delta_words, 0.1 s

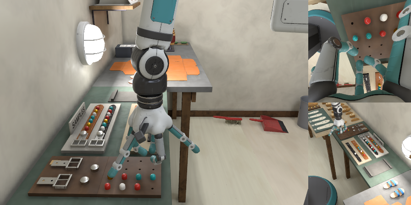R -12 393 552, 0 100 0, -41 0 91, 22, tips 0 -19 133, 111 -36 130, 11 15 132, -11 15 132, -112 -37 129. Base. Camera 437, 0 40 92, 100 1 0

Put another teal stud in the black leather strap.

R right 6 near 28 cw 3 close 1t500500500i502499498m500500500r500500500l501500501 B500500500
